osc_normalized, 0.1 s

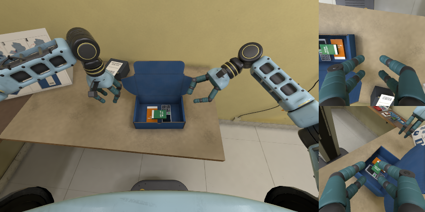R 445 -135 196, -30 75 -59, 77 56 32, 25, tips 19 -21 131, 19 20 131, -19 20 131, -19 -20 131. L 453 198 181, 0 0 -100, 0 100 0, 30, tips 19 23 131, 19 -23 131, -19 -23 131, -19 23 131. Base. Head 0 56. Camera 125 0 602, 56 0 -83, 0 -100 0

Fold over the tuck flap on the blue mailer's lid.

[0.049, -0.034, 0.050, 0.112, 0.118, -0.110, 0.54, 0.000, 0.000, 0.000, 0.000, 0.000, 0.000, 0.000, 0.000, 0.000, 0.000, 0.000, 0.000, 0.000, -0.002, 0.001, 0.000, 0.000, 0.000, 0.47, 0.000, 0.000, 0.000, 0.000, 0.000, 0.000, 0.000, 0.000, 0.000, 0.000, 0.000, 0.000, 0.000, 0.000, 0.000, 0.000, 0.000]
